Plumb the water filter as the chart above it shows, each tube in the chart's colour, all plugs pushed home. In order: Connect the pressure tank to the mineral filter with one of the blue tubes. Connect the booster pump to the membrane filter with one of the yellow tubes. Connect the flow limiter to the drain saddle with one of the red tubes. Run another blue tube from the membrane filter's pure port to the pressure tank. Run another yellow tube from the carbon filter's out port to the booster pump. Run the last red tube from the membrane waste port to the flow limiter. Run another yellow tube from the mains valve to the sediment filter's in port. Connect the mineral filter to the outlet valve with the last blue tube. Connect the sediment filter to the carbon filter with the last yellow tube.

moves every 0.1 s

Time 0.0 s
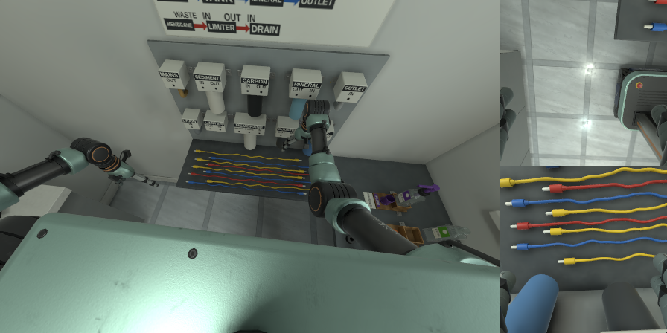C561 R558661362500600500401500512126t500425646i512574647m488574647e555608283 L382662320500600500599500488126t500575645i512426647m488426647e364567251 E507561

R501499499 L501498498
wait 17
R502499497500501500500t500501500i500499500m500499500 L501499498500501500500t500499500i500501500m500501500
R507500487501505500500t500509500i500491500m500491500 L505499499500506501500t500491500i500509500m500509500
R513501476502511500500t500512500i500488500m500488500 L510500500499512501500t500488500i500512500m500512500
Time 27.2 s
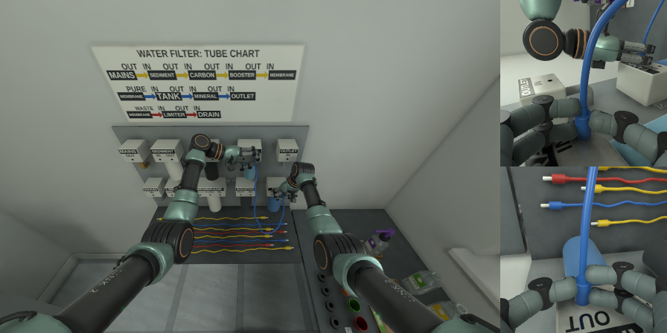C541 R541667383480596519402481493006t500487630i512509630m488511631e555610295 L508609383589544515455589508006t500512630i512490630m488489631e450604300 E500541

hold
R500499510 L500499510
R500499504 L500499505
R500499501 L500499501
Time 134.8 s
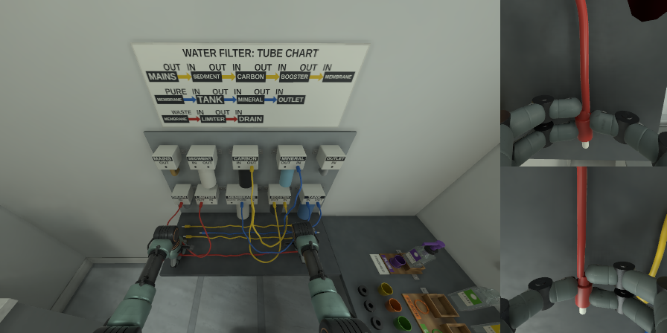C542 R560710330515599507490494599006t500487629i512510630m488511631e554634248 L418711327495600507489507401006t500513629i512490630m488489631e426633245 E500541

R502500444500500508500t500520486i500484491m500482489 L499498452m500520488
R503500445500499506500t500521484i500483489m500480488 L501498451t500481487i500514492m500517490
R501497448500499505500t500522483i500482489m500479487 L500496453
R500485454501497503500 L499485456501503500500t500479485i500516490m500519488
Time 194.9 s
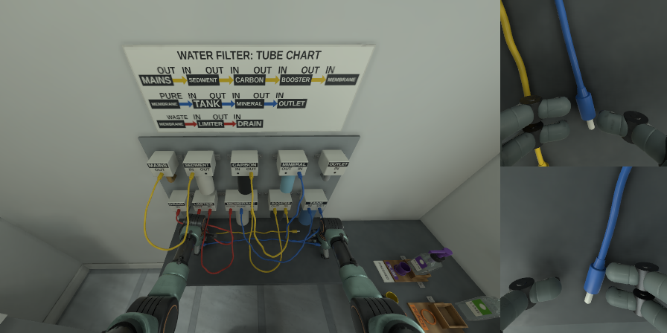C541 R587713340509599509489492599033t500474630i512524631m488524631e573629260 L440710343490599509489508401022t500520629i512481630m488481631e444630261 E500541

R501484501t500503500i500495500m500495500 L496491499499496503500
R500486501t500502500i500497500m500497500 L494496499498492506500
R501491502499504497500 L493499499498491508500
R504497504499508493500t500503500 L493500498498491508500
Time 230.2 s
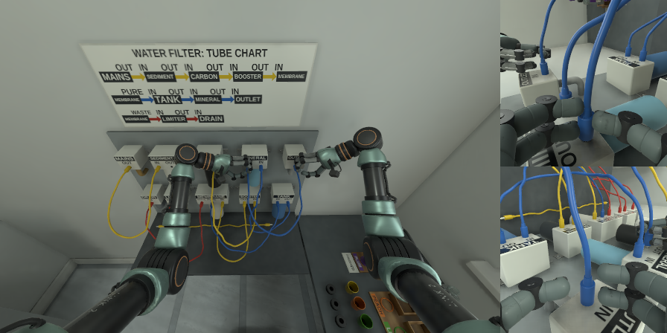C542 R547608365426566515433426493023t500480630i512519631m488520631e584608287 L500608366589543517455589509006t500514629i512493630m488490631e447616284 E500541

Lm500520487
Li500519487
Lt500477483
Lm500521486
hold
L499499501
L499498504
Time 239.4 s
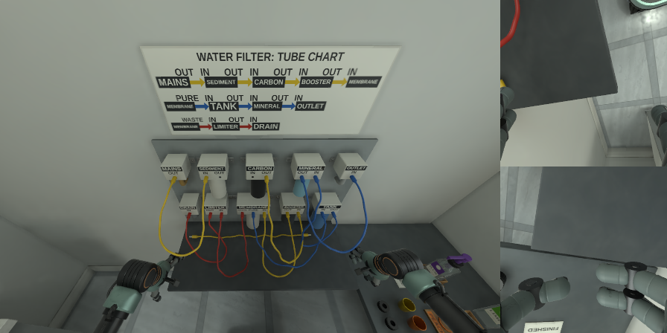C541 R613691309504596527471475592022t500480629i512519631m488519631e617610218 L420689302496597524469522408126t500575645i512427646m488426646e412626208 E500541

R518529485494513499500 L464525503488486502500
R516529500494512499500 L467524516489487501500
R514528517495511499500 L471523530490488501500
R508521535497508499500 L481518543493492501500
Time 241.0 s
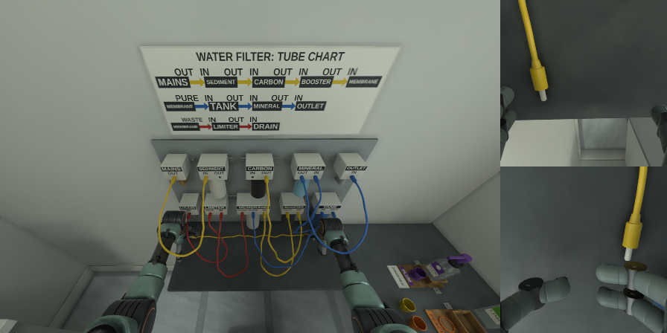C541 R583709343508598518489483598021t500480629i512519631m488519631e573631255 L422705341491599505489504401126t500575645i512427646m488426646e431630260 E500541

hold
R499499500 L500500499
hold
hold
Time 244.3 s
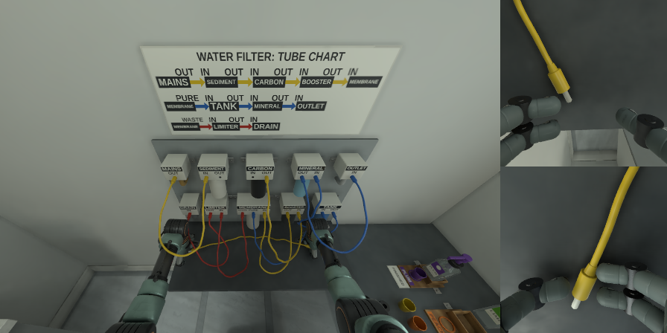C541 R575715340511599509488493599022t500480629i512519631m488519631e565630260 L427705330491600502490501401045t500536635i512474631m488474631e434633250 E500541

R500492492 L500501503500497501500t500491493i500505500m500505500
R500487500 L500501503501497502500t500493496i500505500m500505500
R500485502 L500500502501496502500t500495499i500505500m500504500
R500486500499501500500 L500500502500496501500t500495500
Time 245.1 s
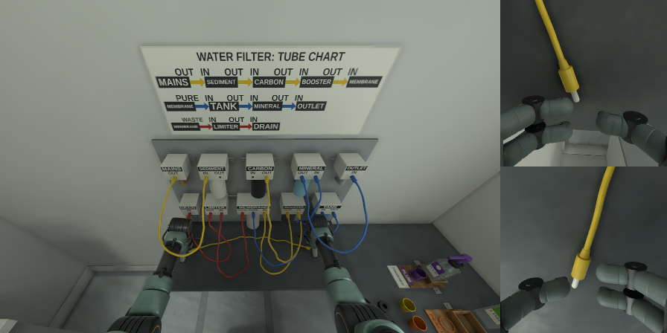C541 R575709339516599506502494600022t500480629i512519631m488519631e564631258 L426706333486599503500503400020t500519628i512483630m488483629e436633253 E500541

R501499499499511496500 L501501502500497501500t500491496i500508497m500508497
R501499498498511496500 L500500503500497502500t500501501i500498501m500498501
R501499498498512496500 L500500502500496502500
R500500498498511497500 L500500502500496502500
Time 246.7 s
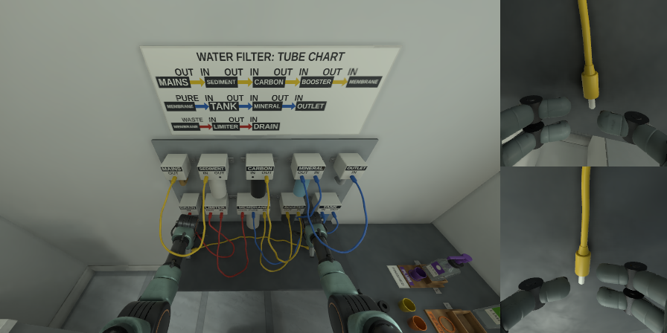C541 R575709338523597499522496597022t500480629i512519631m488519631e561630262 L426709337478598501519505402022t500520629i512481630m488481630e439631260 E500541

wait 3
R500499500
hold
R500499500
hold
R500499500
R500500500 L501500500
R499504499501500501500 L508504500498498500500
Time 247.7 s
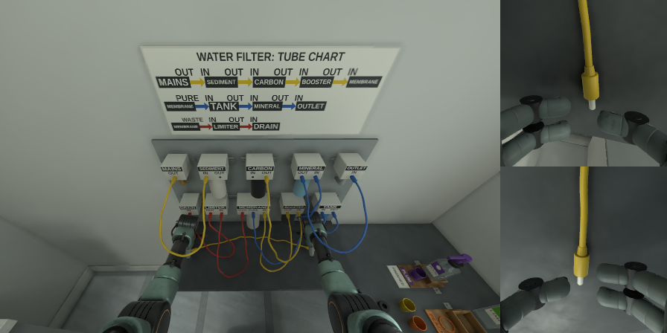C541 R575709338523597499522496597022t500480629i512519631m488519631e561630263 L427709337478598501519505402022t500520629i512481630m488481630e439631260 E500541

R498508499 L515507500498497500500
R495509501 L516509500498497501500
R492508503500499500500 L514509501
R493508502 L508508501
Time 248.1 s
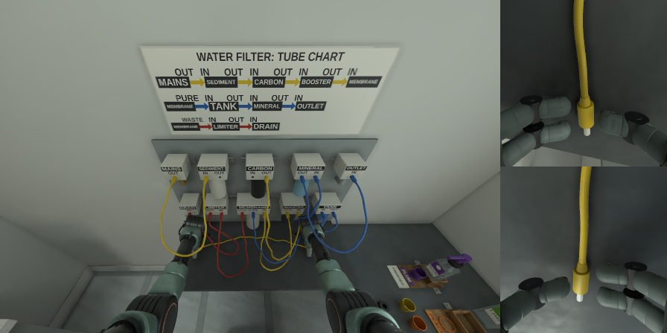C541 R573713339522598500521495598022t500480629i512519631m488519631e560629264 L432713338478598500522505403022t500520629i512481630m488481630e443630262 E500541

R495508499500500500500 L504508500
R497506498 L501506499
R499503498 L500503499
L500502499
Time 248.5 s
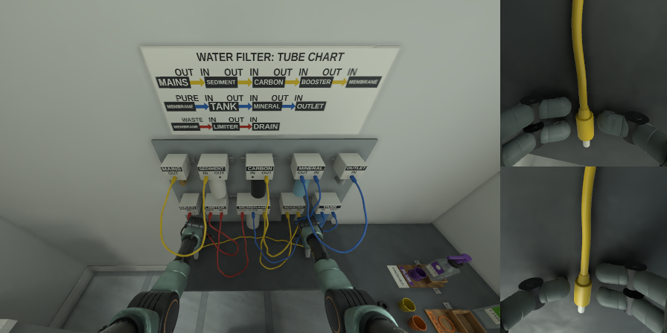C541 R572715339522598500522495597021t500480629i512518630m488519631e559629265 L433715338478598500522505403022t500520629i512482630m488481630e444629264 E500541

Ri500501500
hold
Rt500504500i500496501m500496500 Lt500495500i500503501m500504500
Rt500505500i500496501m500495500 Lt500494500m500505500
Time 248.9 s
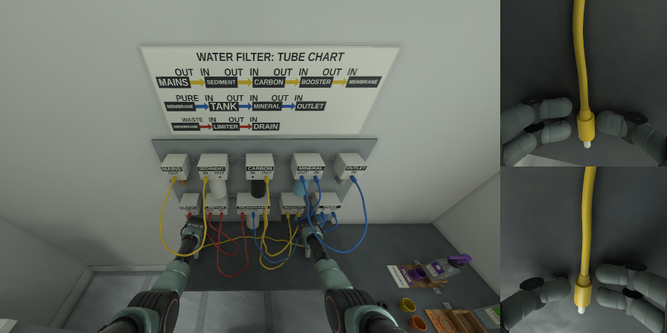C541 R572715339522598500522495597018t500482629i512517630m488517631e559629265 L433715339478598500522505403018t500518629i512483629m488483630e444629265 E500541

Ri500496501m500495500 Li500504501
Rt500504500i500496501m500495500 Lt500497500i500504501m500505500
Ri500496501m500495500 Lt500497500m500505500
Rt500498500i500496501m500499500 Lt500502500i500503501m500499500
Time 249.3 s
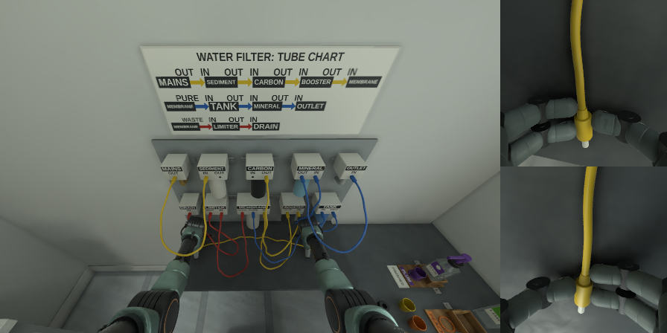C541 R572715339522598500522495597010t500485630i512513630m488512631e559629265 L433715339478598500522505403010t500514630i512487629m488487631e444629265 E500541

Ri500496501 Li500504501m500499500
Rt500508495i500494497m500492496 Lt500497498i500502500m500504498
Rt500518489i500489493m500486492 Lt500487492i500508496m500512494
Rt500523484i500484490m500481488 Lt500479486i500513492m500518490
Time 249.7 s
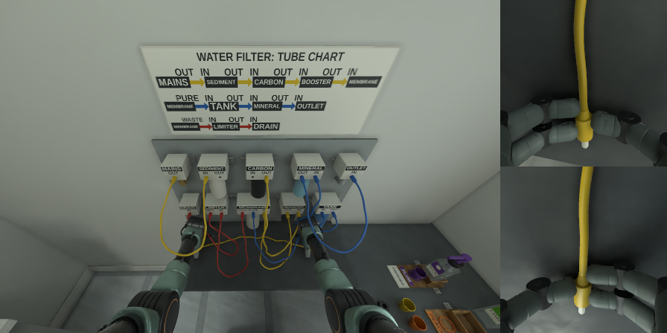C541 R572715339522598500522495598007t500486629i512510629m488511630e559629265 L433715338478598500522505403008t500513628i512489629m488489630e444629265 E500541

Ri500484490m500481488 Lt500479485i500516491m500519489
Rt500521484 Lt500479485
Rt500522484i500484490m500480488
Lt500479484m500520488
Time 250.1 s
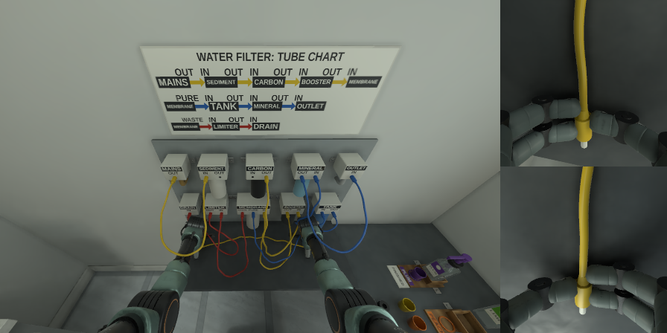C541 R572715339522598500522495598006t500487629i512510629m488511631e559629265 L433715338478598500522505403006t500512629i512490629m488488630e444629265 E500541

Li500516490
L500500497
R500495494500499500500 L500496492499501500500
R500491486500498500500 L499492486499503500500
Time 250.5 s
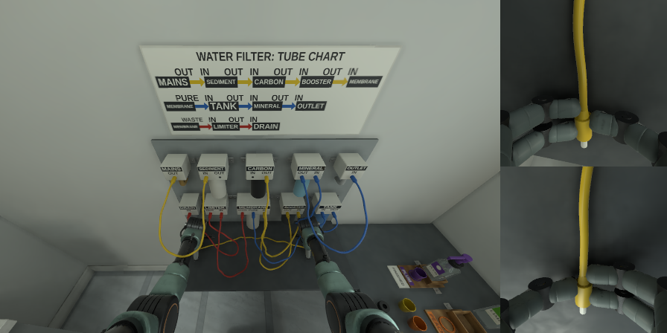C541 R572714337522598500521495598006t500487629i512510629m488511631e559629263 L433714336479598500521504402006t500512629i512490629m488488631e444630262 E500541

R501490474500495499500t500519486i500485491m500481489 L498490476499505501500
R501490464500492499500t500516489i500488493m500484491 L498490464499508501500t500481487i500514492m500518490
R502492454500491500500 L498492455500510500500t500484490i500512494m500515492
R503495448500489500500t500518488i500486492m500482490 L498496449500511500500t500482487i500514492m500517490
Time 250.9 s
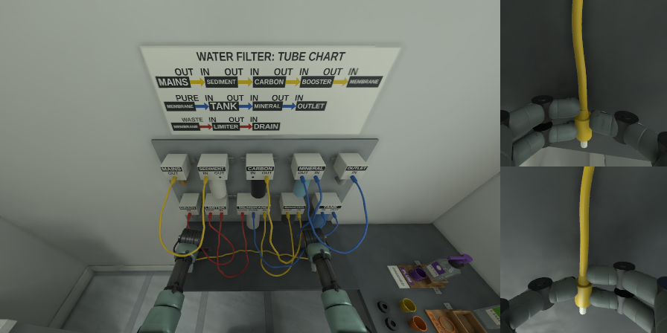C541 R573711321522598503509495599006t500487629i512510630m488511631e560635245 L432711321478598502509504400007t500512629i512490630m488488631e444635245 E500541

R503498444500488500500t500520485i500484490m500481488 L498498446499512500500t500480485i500516490m500519488
R502499444500488500500 L498499446499512500500t500483488i500513492m500517490
R502499446500490500500t500518488i500486492m500482490 L498499448500511501500t500484489i500512493m500516491
R502497447500491499500t500516489i500487493m500484491 L498497448500509501500
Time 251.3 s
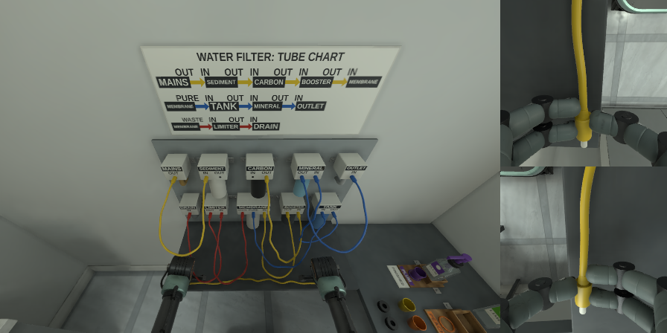C541 R574710298521598507492495600006t500487629i512510630m488511631e561635220 L432711298478597505492504400007t500512629i512490630m488488631e444635221 E500541

R501488451501492499500 L500487452501508500500
R498476460502493500500t500517489 L502475459503508500500
R496463474504491501500 L505463473505510500500
R494455486505488501500t500519487i500485491m500482489 L506455486506513499500t500482487i500514492m500518490
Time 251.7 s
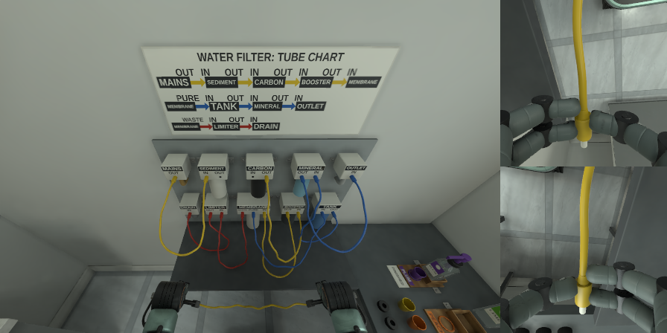C541 R573698284519597514479490597006t500487629i512510630m488511631e562628199 L433698284480597514478509403006t500512629i512490630m488488631e446628200 E500541

R493459497506487501500t500521485i500484490m500480488 L507458496508514498500t500480485i500516490m500519488
R492467503507488502500t500522482i500482488m500479486 L508465500510514497500t500478483i500517489m500521487
R492473505507488503500t500521484i500483489m500480487 L509472502511513496500t500479485i500516490m500520488
R491477506507488503500t500518487i500486491m500482489 L509475502512514494500t500482487i500514492m500517490
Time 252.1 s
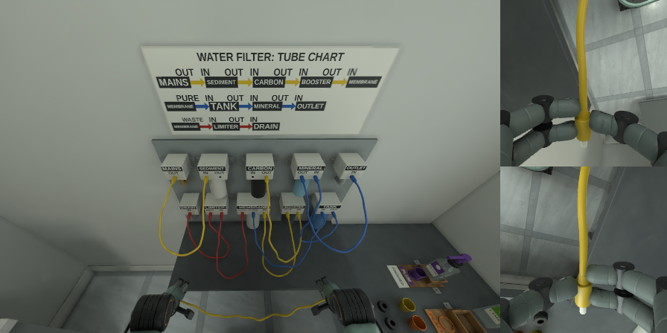C541 R569684285512595527462479590006t500487629i512510630m488511631e563624190 L437684284490594531460525412006t500512629i512490630m488488631e446622188 E500541

R491480506507489504500t500517489i500487493m500484491 L509478502512514493500t500484489i500512493m500516491
R491482506507490505500 L509480502511513493500
R491484507506490505500i500487492 L510481503511513492500
R492486508506490505500 L511483504511513492500
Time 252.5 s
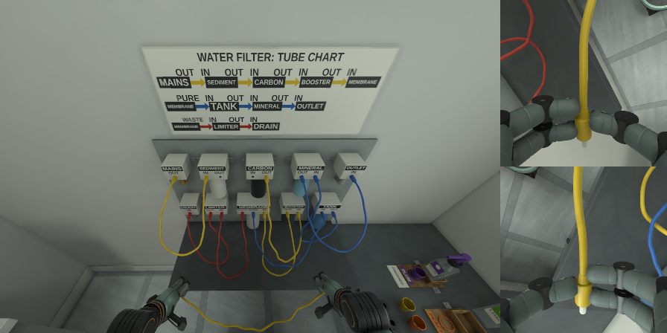C541 R565677288501593537450468581006t500487630i512510631m488511631e570621187 L441675286507588547447543427006t500512629i512490630m488488631e432615180 E500541

R491486508506490505500 L512482505510513491500
R490486508506490505500 L514481506510513491500
R489486509506490506500 L516479508510513490500
R490487509505490506500 L518479509509513490500
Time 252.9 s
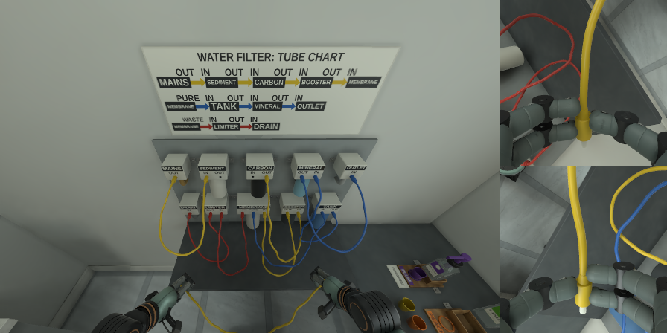C541 R560671291488589545442457569006t500487630i512510631m488511631e580619187 L448666288529578556442560446006t500512629i512490630m488488631e413609180 E500541

R489487509505489506500 L522477511508513489500
R488487509505489506500 L524476512508513489500
R489489508504491506500 L524478512507512490500
R490490508504492505500 L523480512506511491500
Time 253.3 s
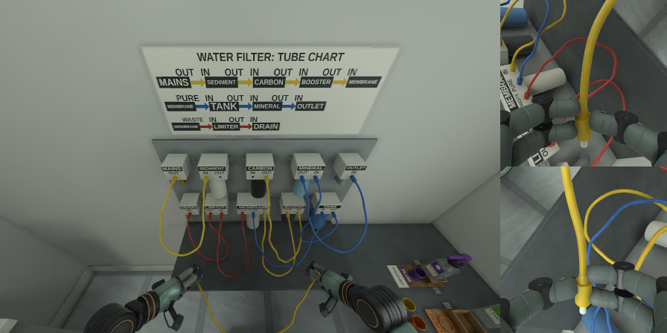C541 R555666295474584548436448557006t500487630i512510631m488511631e590617190 L459656293550566556444574464006t500512629i512490630m488488631e404608185 E500541

R491492507503492505500 L521481511505509492500
R493494505502494504500 L517485509503507494500
R496497503501497502500 L511491505502504497500
R498498501 L504497502501502499500
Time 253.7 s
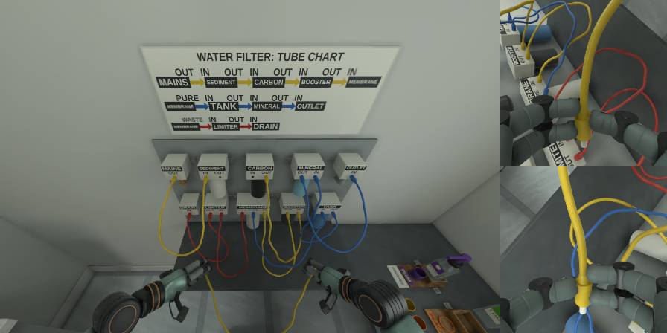C541 R552664297467582548435444551006t500487630i512510631m488511631e594616193 L465651296559560555446579472006t500512629i512490630m488488631e407613188 E500541

hold
hold
hold
hold
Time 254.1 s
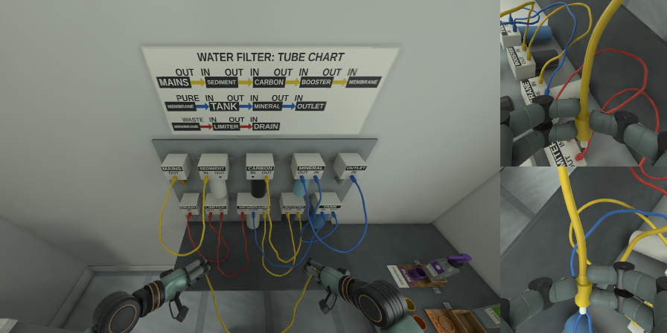C541 R552663297467581548435444551006t500487630i512510631m488511631e594616193 L465651296559559554446579472006t500512629i512490630m488488631e407614189 E500541

R501501500
L500501500
R500500500
hold
hold
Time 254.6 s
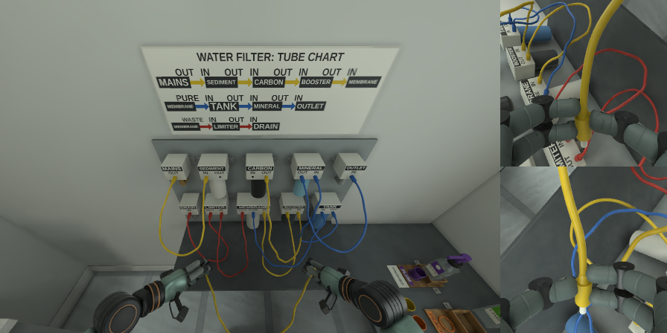C541 R552664297467582548435444551006t500487630i512510631m488511631e594616193 L465652296559559554446579472006t500512629i512490630m488488631e407614189 E500541

hold
B495498500
B483494500
B470489500
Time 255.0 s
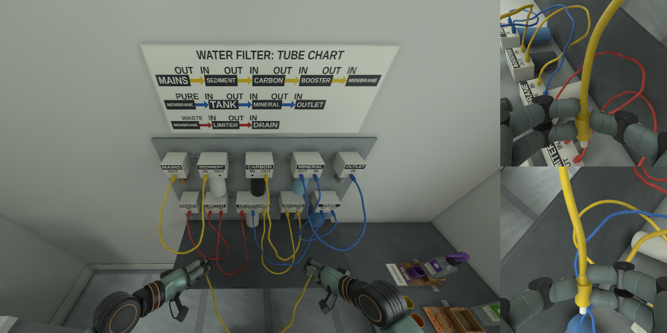C542 R553664296467582547435444552006t500487630i512510631m488511631e595616192 L465652295559560554446579472006t500512629i512490630m488488631e408613187 E500541

B465487500
B470489500
B483494500
hold
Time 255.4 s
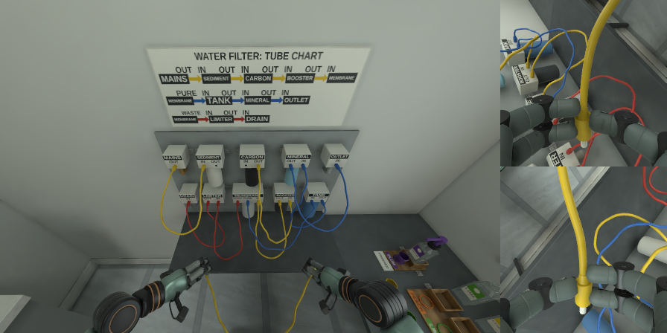C541 R552664299467581549435443550006t500487630i512510631m488511631e592617198 L464651298559559555446580473006t500512629i512490630m488488631e406614194 E500541

L496503511
hold
hold
hold
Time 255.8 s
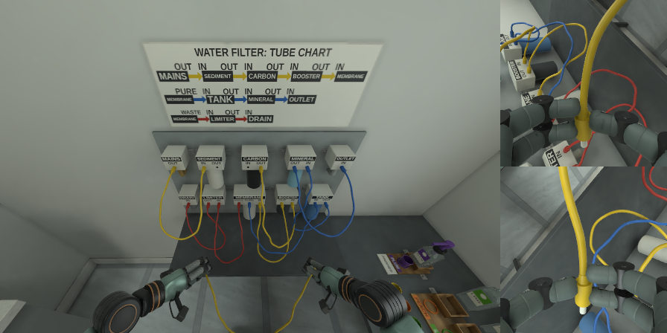C542 R553664296467582547435444551006t500487630i512510631m488511631e595616191 L465652296559560554446579472006t500512629i512490630m488488631e408613186 E500541

hold
hold
hold
hold
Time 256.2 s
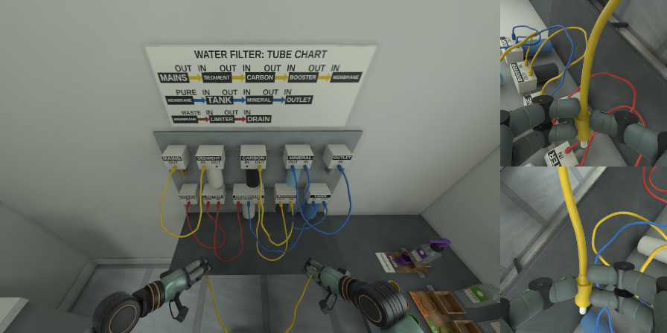C541 R552664297467581548435444551006t500487630i512510631m488511631e594616194 L465651296559559554446579472006t500512629i512490630m488488631e407614189 E500541

hold
hold
hold
hold
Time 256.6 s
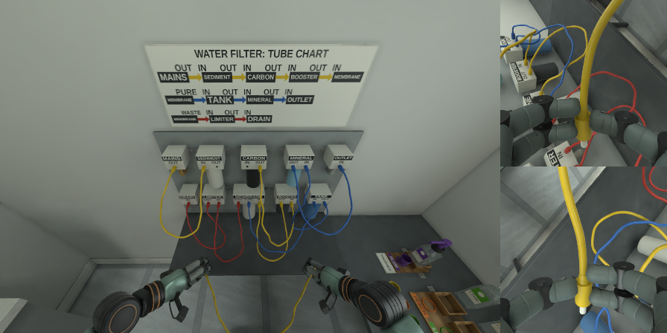C541 R552664297467581548435444551006t500487630i512510631m488511631e594616193 L465651296559559554446579472006t500512629i512490630m488488631e407614189 E500541

hold
hold
hold
hold
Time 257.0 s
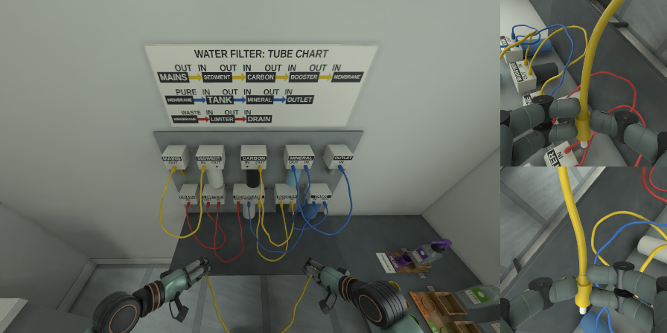C541 R552664297467581548435444551006t500487630i512510631m488511631e594616193 L465651296559559554446579472006t500512629i512490630m488488631e407614189 E500541

hold
hold
hold
hold
R495495504501498501500 L504490506501502499500
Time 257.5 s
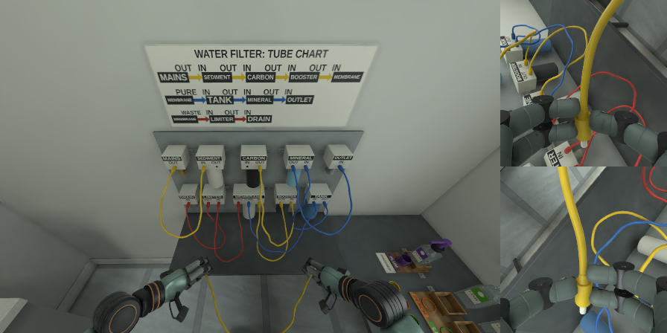C541 R552664297467581548435444551006t500487630i512510631m488511631e594616193 L465651297560559554446579472006t500512629i512490630m488488631e407614189 E500541

R490489508502495503500 L508480514502505498500
R485484512502493504500 L512473521502508497500
R482481515502492505500 L516467526502509496500
R479479517502491506500 L518463529502510495500
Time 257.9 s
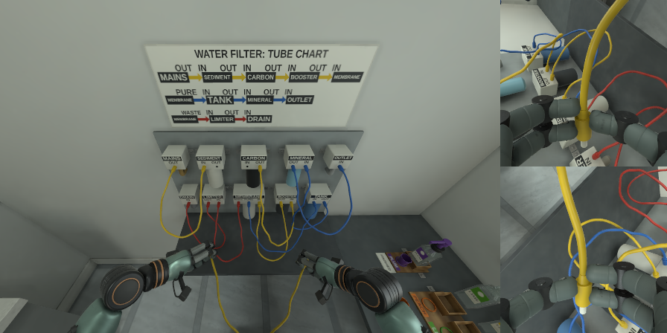C541 R545656302457577547434438542006t500487630i512510630m488511631e592621198 L471638306568554549447583481006t500512629i512490630m488488631e408621200 E500541

R479478517502491506500 L519461530503511495500
R478477517502491507500 L520462531503511495500
R476476517503491507500 L521462532503510495500
R477476516503491506500 L522465532502510496500
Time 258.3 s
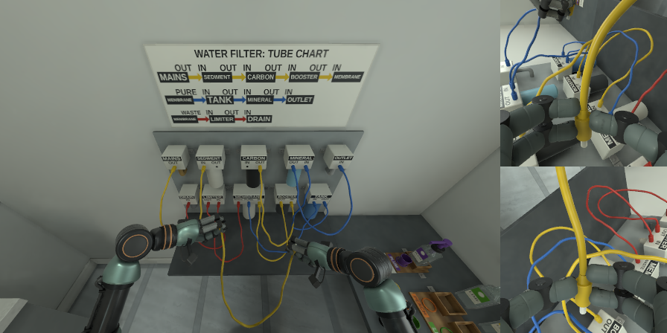C541 R535647310444571543435430531006t500487630i512510630m488511631e584628209 L480622319579547539451587493006t500512629i512490630m488488631e419632224 E500541

R476475515502491506500 L523465532502510497500
R475475515502491505500 L525467533502510498500
R474476514502491505500 L526470535501509498500
R473474513502492505500 L527472537501509498500
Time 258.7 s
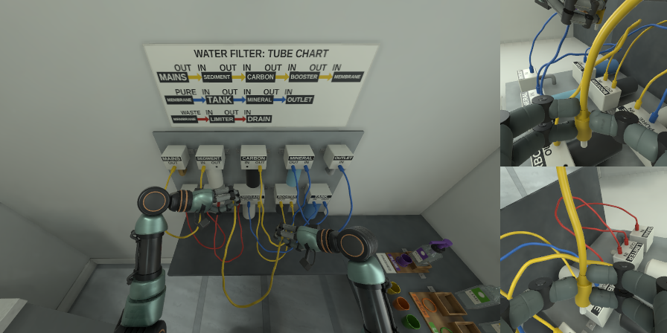C541 R524636316433565537437425520006t500487630i512510630m488511631e570635222 L491609333585544528454589501006t500512629i512490630m488488631e439633251 E500541

R474474513501492504500 L526475538502508499500
R478476512501493504500 L521480540502506500500
R483477512502494504500 L515485541501504500500t500482487i500514492m500518490
R489480512502495504500 L508497537501502500500t500480485i500516490m500519488
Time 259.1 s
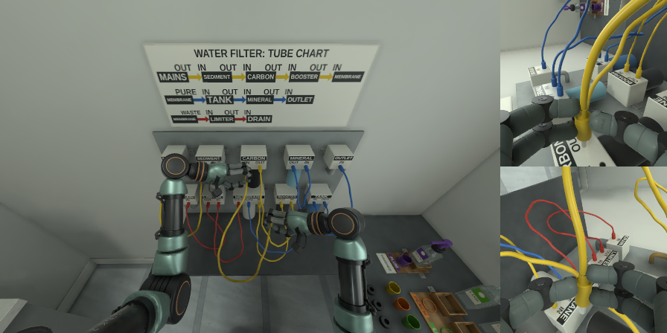C541 R515626322427560531440421512006t500487630i512510630m488511631e556636236 L500602351588543521455589507006t500512629i512490630m488488631e450624272 E500541

R493484511501497503500 L502509529t500478483i500517489m500521487
R496488509501498502500 L500516519
R496491506502498502500 L499516509t500479484i500516490m500520488
R498495503 L499511502t500482487i500514492m500518490
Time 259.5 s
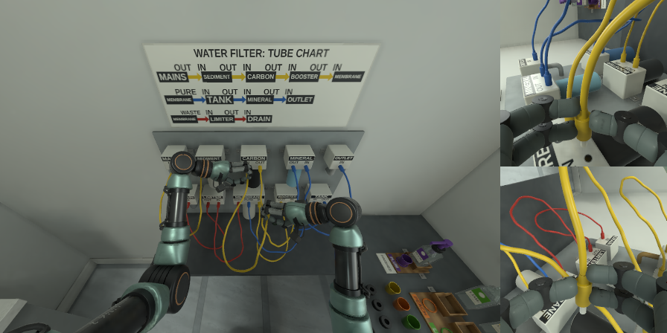C541 R513622325424557530442419509006t500487630i512510630m488511631e556635243 L500608358588543521455589508006t500512629i512490630m488488631e449622276 E500541

Lt500484489i500512493m500516491
hold
hold
hold
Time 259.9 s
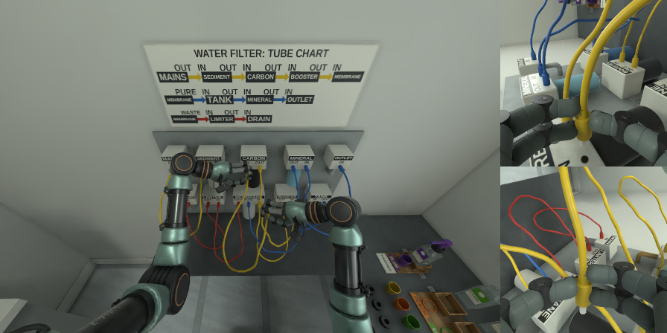C541 R513622326424557530442419508006t500487630i512510630m488511631e556635244 L500609358588543521455589508006t500512629i512490630m488488631e448622276 E500541

hold
R500499498 L500498498
R500499497
L501498498
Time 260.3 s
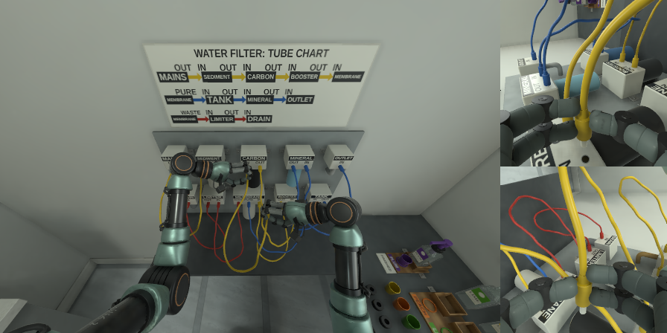C541 R513622325424557530442419508006t500487630i512510630m488511631e556635243 L500609358588543521455589508006t500512629i512490630m488488631e449622276 E500541

hold
hold
hold
L496498504500501500500
L493497509501502500500
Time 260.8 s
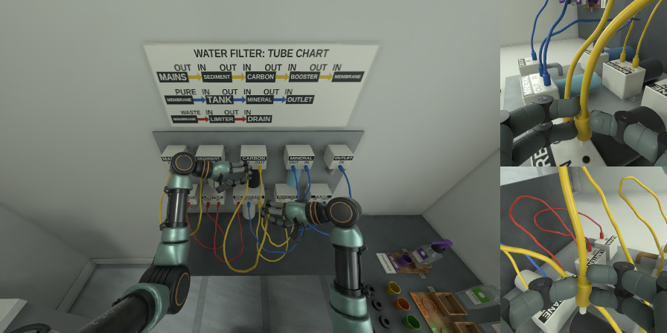C541 R513622325424557530442419508006t500487630i512510630m488511631e556635243 L500608359588543521455589508006t500512629i512490630m488488631e448622277 E500541

L495498510
L499500507
L502500505
L503499503
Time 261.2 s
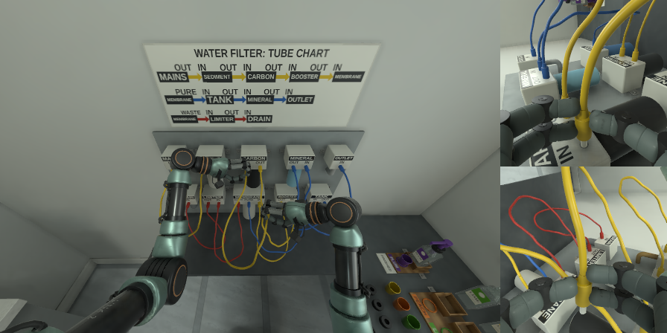C541 R513622325424557530442419508006t500487630i512510630m488511631e556635243 L499608363588543520455589509006t500512629i512490630m488488631e447620280 E500541

L502499503
L500499504
L499499505
L499499506
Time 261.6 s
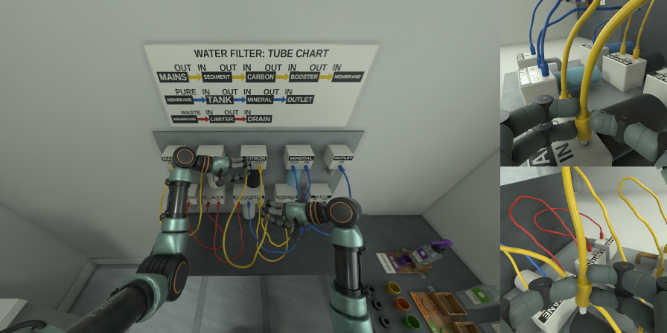C541 R513622325424557530442419508006t500487630i512510630m488511631e556635244 L499609365588543520455589509006t500513629i512490630m488489631e447618282 E500541

L500499506t500481486i500514491m500518489
Lt500479485i500516490m500520488
L500499502t500478483i500518489m500521487
hold
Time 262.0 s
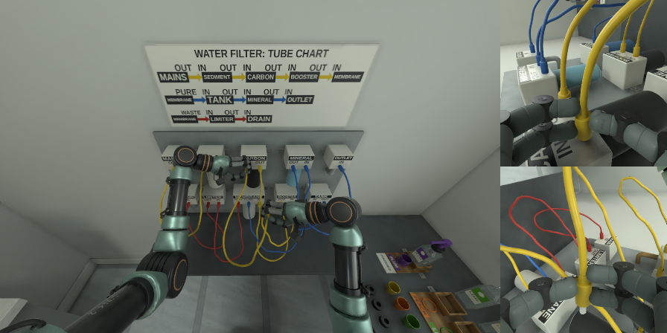C541 R513622326424557530442419508006t500487630i512510630m488511631e556635244 L499609366588543520455589509006t500512629i512490630m488488631e446618283 E500541

hold
hold
L500498503
L500498505
L500498509
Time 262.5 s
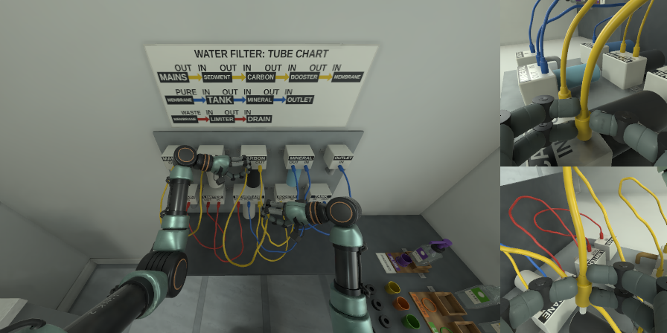C541 R513621326424557530442419508006t500487630i512510630m488511631e556635244 L499609367588543520455589509006t500512630i512490630m488489631e446617284 E500541

L500499513
L500499515
L500499516
L499499513
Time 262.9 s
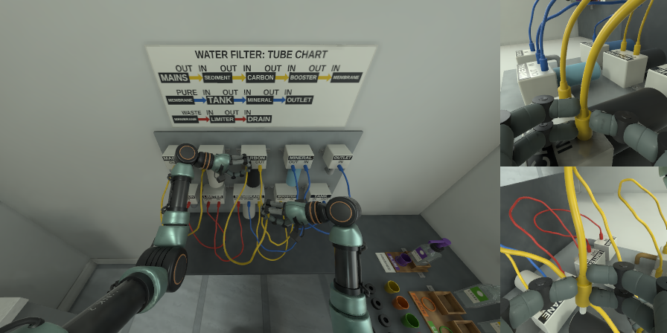C541 R513621327424557530442419508006t500487630i512510630m488511631e556635246 L499609370588543519455589509006t500512630i512490630m488489631e446616287 E500541

L499499513
hold
hold
L499499508
L499499503
